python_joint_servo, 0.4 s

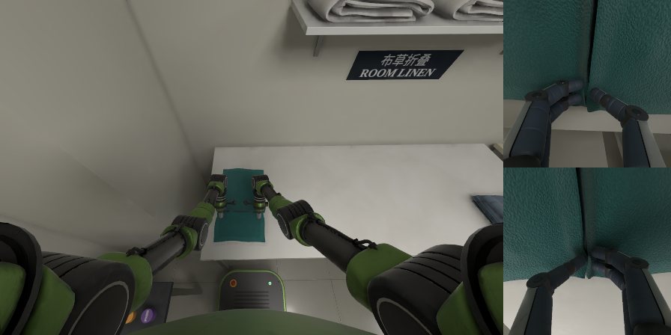R joints -21 31 28 14 -97 19, 479 -40 817, 0 0 -100, 100 -2 0, 7, tips 0 -10 142, 12 14 145, -12 14 145. L joints -7 23 43 4 -105 6, 482 165 818, 0 0 -100, -100 2 0, 10, tips 0 12 143, 12 -14 145, -12 -15 145. Torso joints 807. Base. Head 0 55. Camera 104 0 1803, 57 0 -82, 0 -100 0
right.servo_j([-0.365, 0.542, 0.494, 0.247, -1.690, 0.327])
right.gripper.move(0.007)
right.move_thumb(0.000, -0.010, 0.142)
right.move_index(0.012, 0.014, 0.145)
right.move_middle(-0.012, 0.014, 0.145)
left.servo_j([-0.123, 0.395, 0.747, 0.068, -1.835, 0.100])
left.gripper.move(0.010)
left.move_thumb(0.000, 0.012, 0.143)
left.move_index(0.012, -0.014, 0.145)
left.move_middle(-0.012, -0.015, 0.145)
torso.move(0.807)
base.move(0.000, 0.000, 0.000)
head.move(0.001, 0.958)

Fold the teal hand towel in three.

right.servo_j([-0.365, 0.545, 0.481, 0.246, -1.684, 0.327])
right.gripper.move(0.034)
right.move_thumb(0.000, -0.027, 0.147)
right.move_index(0.012, 0.025, 0.147)
right.move_middle(-0.012, 0.024, 0.147)
left.servo_j([-0.122, 0.397, 0.736, 0.068, -1.829, 0.099])
left.gripper.move(0.033)
left.move_thumb(0.000, 0.027, 0.147)
left.move_index(0.012, -0.024, 0.147)
left.move_middle(-0.012, -0.024, 0.147)
torso.move(0.806)
head.move(-0.002, 0.958)
